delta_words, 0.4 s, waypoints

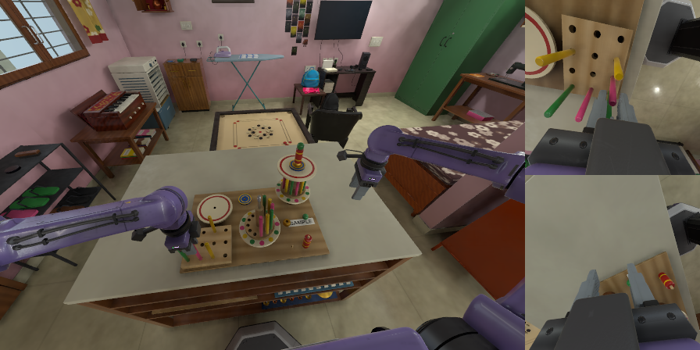R 332 477 407, 0 100 0, -20 0 -98, 48. L -216 528 227, 0 100 0, 13 0 -99, 21. Base. Camera 660, 0 70 71, 100 0 0

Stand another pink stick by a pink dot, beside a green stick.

R right 0 L right 0 tipaway 0 B500500500
